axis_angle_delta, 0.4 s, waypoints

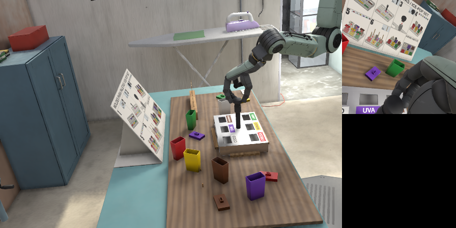R 397 326 181, 1 -1 -100, 98 -18 1, 23, tips 11 36 147, 31 82 150, 7 74 147, -13 52 68. Base. Camera 102 1487 724, 41 -80 -44, -91 -40 -12

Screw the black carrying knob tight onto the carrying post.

position: 0.0 0.5 1.3; rotation: 0.32 0.86 0.39 0.5; gripper: 2.8; thumb: 0.1 -0.3 0.0; index: 0.0 0.2 0.0; middle: 0.0 0.4 0.0; ring: 0.0 0.0 0.0
base: 0.0 0.0 0.0
